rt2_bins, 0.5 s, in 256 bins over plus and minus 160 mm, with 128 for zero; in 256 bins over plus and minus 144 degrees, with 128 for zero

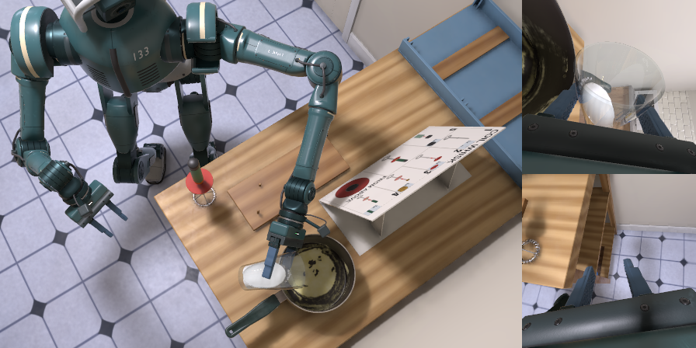R 493 -39 90, 39 48 -78, 77 -64 -1, 45. L 645 374 153, 91 -32 -27, 9 -48 87, 82. Base. Camera 806 316 1331, -33 3 -94, 4 100 1

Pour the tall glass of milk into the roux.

0 128 128 128 128 128 128 151 128 136 132 116 127 128 83 128 128 128
